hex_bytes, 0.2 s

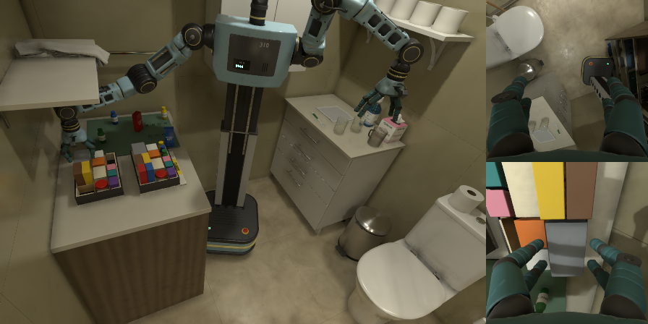R -595 762 854, 0 100 0, -90 0 -44, 65, tips 18 -41 131, 19 41 131, -19 40 131, -19 -40 131. L 547 401 837, 0 100 0, -100 0 0, 112, tips 19 66 131, 19 -66 131, -19 -66 131, -19 66 131. Base. Camera 863, 8 64 77, 99 -13 0

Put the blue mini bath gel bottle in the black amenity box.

74B7B67247F27DA8566AE80080E801800800800800800800800800800800800800800800800000800800800800800800800800800800800800800800800
